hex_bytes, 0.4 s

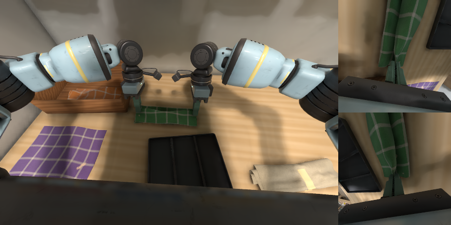R 105 393 279, -1 94 -34, 5 34 94, 2. L -125 393 294, -1 94 -34, -5 -34 -94, 2. Base. Head 3 55. Camera 430, 0 82 57, 100 0 0

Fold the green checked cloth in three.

7FE8787F97AF8067FEFE480677A8048447FF800FF0800800800800800
